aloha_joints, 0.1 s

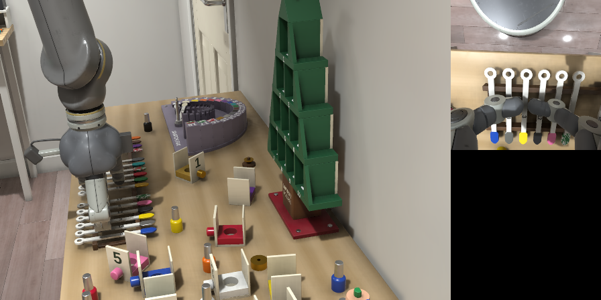R joints 17 40 -11 131 35 14 -126, 396 -175 20, 0 1 -100, 53 85 1, 5, tips 0 -15 158, 30 124 157, 0 13 160, -30 123 159. Torso joints 816. Camera -6 -944 513, 61 68 -41, 72 -69 -6
[0.305, 0.693, -0.193, 2.291, 0.619, 0.248, -2.195, 0.03, 0.000, -0.015, 0.158, 0.030, 0.124, 0.157, 0.000, 0.013, 0.160, -0.030, 0.123, 0.159, 0.816]

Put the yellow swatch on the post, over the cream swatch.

[0.317, 0.699, -0.183, 2.289, 0.623, 0.240, -2.198, 0.03, 0.000, -0.015, 0.158, 0.030, 0.125, 0.157, 0.000, 0.012, 0.160, -0.030, 0.125, 0.157, 0.816]
